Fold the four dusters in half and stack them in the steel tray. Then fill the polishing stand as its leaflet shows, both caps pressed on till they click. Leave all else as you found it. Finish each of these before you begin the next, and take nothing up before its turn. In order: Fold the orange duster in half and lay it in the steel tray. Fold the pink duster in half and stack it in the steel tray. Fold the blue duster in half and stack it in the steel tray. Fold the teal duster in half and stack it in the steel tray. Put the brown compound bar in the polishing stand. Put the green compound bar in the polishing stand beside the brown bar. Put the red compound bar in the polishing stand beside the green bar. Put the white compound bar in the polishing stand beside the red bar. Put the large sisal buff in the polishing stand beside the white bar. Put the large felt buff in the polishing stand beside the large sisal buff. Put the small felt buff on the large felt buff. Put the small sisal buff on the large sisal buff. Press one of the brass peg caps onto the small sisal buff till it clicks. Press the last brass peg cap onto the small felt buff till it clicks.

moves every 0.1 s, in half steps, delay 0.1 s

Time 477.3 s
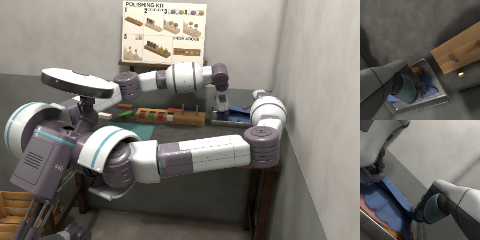C525 R610672659523583550499449586000t520550654i530561654m506561655e575637499 L563674669521553582482419556000t518447652i533439655m506438654e442635633

R498506490498500499500 L500504496496502500500
R500506491 L499504497496502500500
R499506493 L499504497495500502500
R498506490497500501500 L500504496495500502500
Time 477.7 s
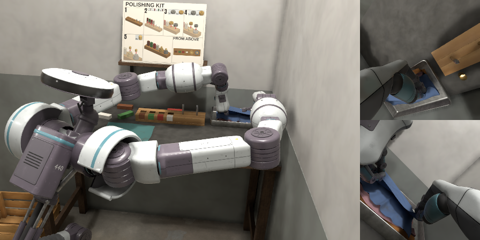C525 R610674657524584549499449586000t520550654i530561654m506561655e575637497 L563675668521556580483421559000t518447652i533439655m506438654e442636634

R499506488 L500504496496500500500
R500506491 L499504497496500500500
R499506493 L499504497496502500500
R499506493497502501500 L500504496496502500500
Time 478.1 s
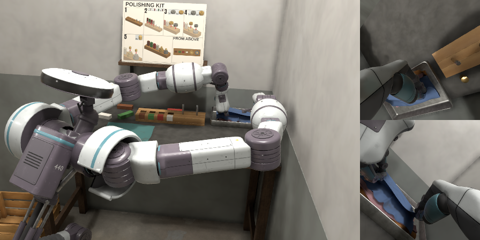C525 R609675655523584549499450587000t520550654i530561654m506561655e575637495 L563676667521559578484423562000t518447652i533439655m506438654e443637633

R501506494 L499504497
R499502497 L498504499497500501500
L500502500
R500500500 L500500500
